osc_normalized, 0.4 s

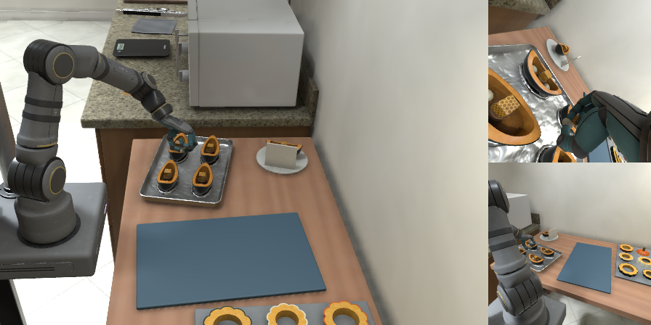R 390 230 928, 1 -28 -96, 96 -28 9, 3, tips 15 26 90, 16 48 92, 5 37 59. Base. Camera 412 -975 1746, 10 81 -58, 99 -9 5

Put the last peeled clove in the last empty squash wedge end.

[-0.086, 0.261, -0.107, -0.099, 0.000, -0.007, 1.00, 0.000, 0.000, 0.000, 0.000, 0.000, 0.000, 0.000, 0.000, 0.000, 0.000, 0.000, 0.000]
